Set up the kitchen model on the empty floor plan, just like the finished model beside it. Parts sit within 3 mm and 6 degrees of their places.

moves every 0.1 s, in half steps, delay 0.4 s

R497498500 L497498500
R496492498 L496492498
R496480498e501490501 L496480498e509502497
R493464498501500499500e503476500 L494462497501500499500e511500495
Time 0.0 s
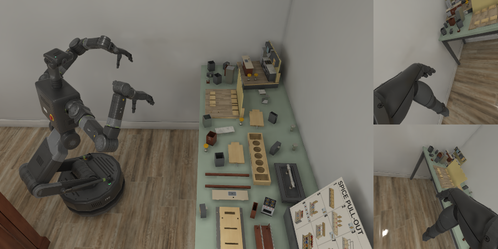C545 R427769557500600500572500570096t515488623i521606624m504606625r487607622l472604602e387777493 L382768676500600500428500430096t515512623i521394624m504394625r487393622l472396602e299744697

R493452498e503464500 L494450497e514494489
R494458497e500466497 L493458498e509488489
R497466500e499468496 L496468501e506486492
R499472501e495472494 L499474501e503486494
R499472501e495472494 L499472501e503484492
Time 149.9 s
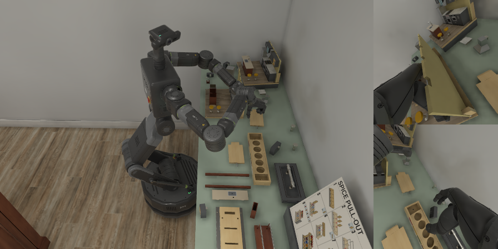C545 R589771539500600500587500548063t515508625i524585625m506586625r490540566l479539559e526736462 L578811622504599509494510401096t515519619i522386620m505387622r488386618l472397603e523748650

Lt499501499i500499499m500499499r500498499l500499499
Lt499502499i500499499m500498499r500498498l500498499
Lt499502498i500498498m500498498r500497498l500497498
Lt499504497i500494496m500495496r500495496l500493496
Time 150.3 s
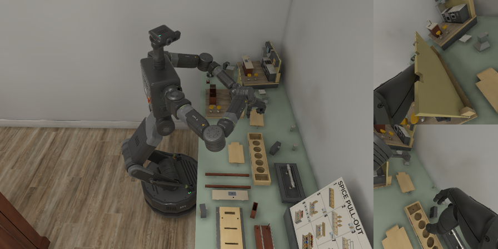C545 R589771539500600500587500548063t515508625i524585625m506586625r490540566l479539559e526736462 L578815622504599509494510401096t516520619i522385620m505386622r488386617l472397603e522753649

Li500496497m500496497r500497498l500490492
Li499499498
Li499501500l499493494
hold
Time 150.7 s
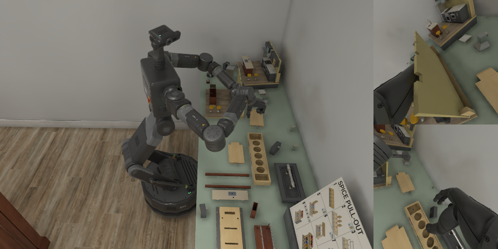C545 R589771539500600500587500548063t515508625i524585625m506586625r490540566l479539559e526736462 L578815622504599509494510401096t515522618i522384618m505384620r488384616l472396602e522753649

hold
L499474501m499500500l500499500
L499446501
L499410501
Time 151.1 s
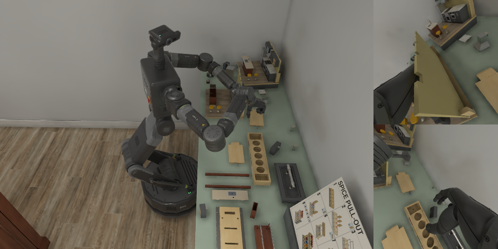C545 R589771539500600500587500548063t515508625i524585625m506586625r490540566l479539559e526736462 L578815622504599509494509401096t515525615i521381616m505380617r488380614l472385594e522753649

L494392505499502501500e504434516
L485380528499510501500e494404547
L473388556499522501500e480376574
Re499502499 L456420591499536501500e453378610
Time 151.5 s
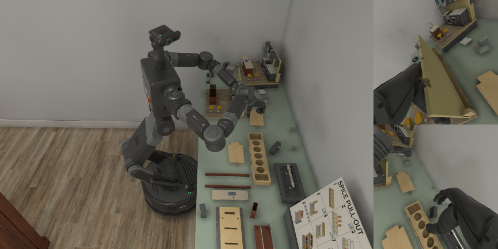C545 R589771539500600500587500548063t515508625i524585625m506586625r490540566l479539559e526736462 L578809622505599509494510401096t515526615i521381616m504380617r488381614l471384593e523750650

L446446615497546503500e427416641
L438468627496550504500e407456649
L441472627496550504500
L441470627497552503500
